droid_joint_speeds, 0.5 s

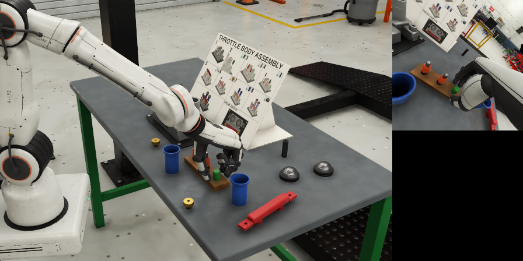R joints 7 -1 127 38 32 -77, 566 28 42, 3 1 -100, 91 42 4, 38, tips 21 37 177, 34 96 178, 9 96 178, -14 57 94, -31 55 85. Torso joints 360. Base. Camera 401 -1045 764, 9 87 -48, 99 -10 0

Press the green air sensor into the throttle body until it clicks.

[0.00, 0.00, 0.00, 0.00, 0.00, 0.00, 0.86, 0.000, 0.015, 0.000, 0.000, -0.019, 0.000, 0.000, -0.020, 0.000, 0.000, 0.000, 0.000, 0.000, 0.000, 0.000, 0.000, 0.000, 0.000, 0.000]
